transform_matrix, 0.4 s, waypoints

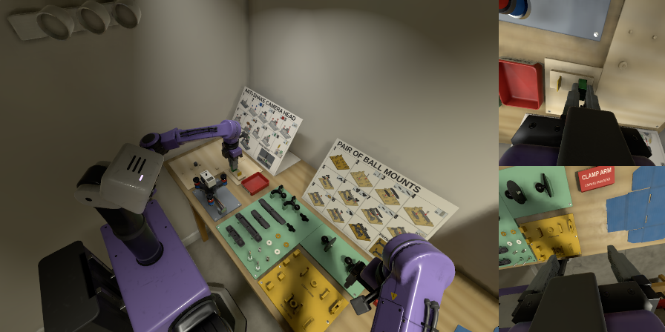R 401 -409 228, 0 0 -100, 0 -100 0, 94. L 509 308 45, 0 0 -100, 0 100 0, 14. Base. Camera 102 -371 811, 42 57 -70, 79 -61 -2
right matrix: 1.000 0.000 0.000 0.401 0.000 -1.000 0.000 -0.409 0.000 0.000 -1.000 0.228; gripper: 0.094
left matrix: -1.000 0.001 0.003 0.509 0.001 1.000 -0.003 0.308 -0.003 -0.003 -1.000 0.045; gripper: 0.014
base: 0.000 0.000 0.000

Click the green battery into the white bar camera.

left matrix: -1.000 0.001 0.003 0.501 0.001 1.000 -0.003 0.303 -0.003 -0.003 -1.000 0.086; gripper: 0.009
